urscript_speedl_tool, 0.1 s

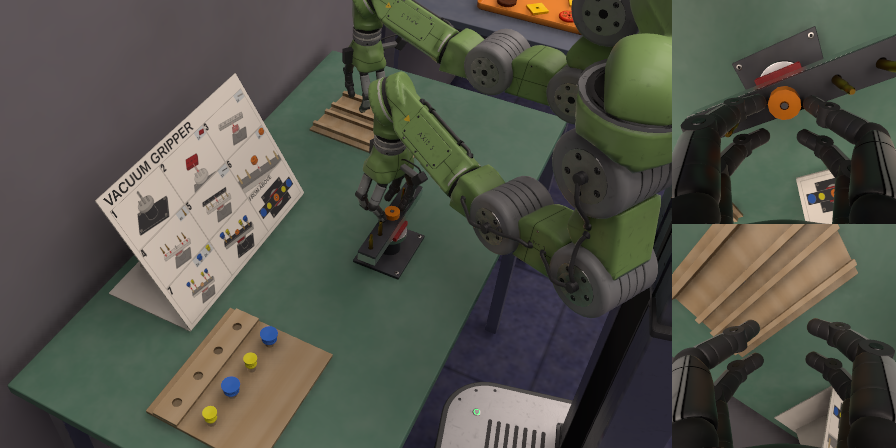R 67 1000 1390, 0 100 0, 38 0 -92, 43, tips 18 -30 146, 18 29 146, -18 30 146, -18 -29 146. L 101 1019 1062, 0 100 0, -78 0 -63, 34, tips 19 25 146, 18 -25 147, -18 -22 145, -18 21 145. Base. Camera 1130, 0 71 70, 100 0 0

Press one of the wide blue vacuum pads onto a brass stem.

speedl(in_tool([0.000, 0.000, 0.000, 0.00, 0.00, 0.00]), a=5) # right
rq_move(169) # right
set_thumb([0.000, 0.000, 0.000]) # right
set_index([0.000, 0.000, 0.000]) # right
set_middle([0.000, 0.000, 0.000]) # right
set_ring([0.000, 0.000, 0.000]) # right
speedl(in_tool([0.002, 0.000, -0.090, 0.00, 0.00, 0.00]), a=5) # left
rq_move(189) # left
set_thumb([0.000, 0.000, 0.000]) # left
set_index([0.000, 0.000, 0.000]) # left
set_middle([0.000, 0.000, 0.000]) # left
set_ring([0.000, 0.000, 0.000]) # left
set_base([0.000, 0.000, 0.00])
